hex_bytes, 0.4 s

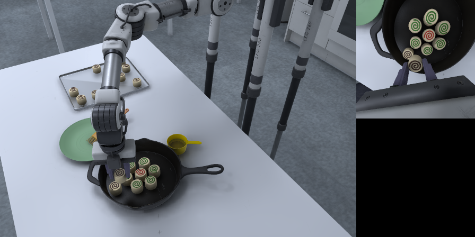R -171 737 554, 1 100 0, 100 -1 9, 36. Base. Camera 1590, 0 68 73, 100 0 0

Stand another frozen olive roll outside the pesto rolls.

72C8598DB800800800ADB800800800
